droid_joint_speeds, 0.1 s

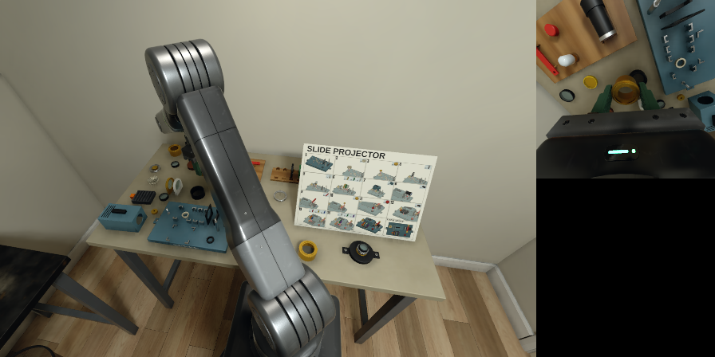R joints -44 52 68 0 59 -26, 535 369 139, 1 0 -100, -94 33 -1, 47. Torso joints 526. Base. Camera -88 16 751, 70 12 -70, 17 -99 0

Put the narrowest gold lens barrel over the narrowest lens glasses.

[0.22, -0.33, 0.67, 0.02, -0.35, -0.62, 0.66, 0.000, 0.000, 0.000, 0.00]
